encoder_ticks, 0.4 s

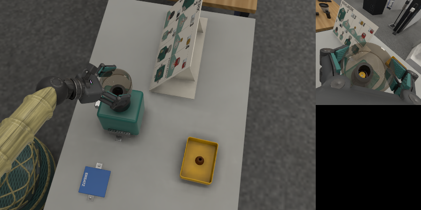R joints 138 22 55 116 61 40 91, 758 99 297, 74 35 -57, 42 -91 -1, 103. Torso joints 468. Camera 868 -387 1275, 1 39 -92, 100 -3 0
3614,2296,2674,3371,2744,2506,3088,103,468

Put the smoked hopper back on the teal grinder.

3611,2298,2673,3374,2738,2507,3092,95,468
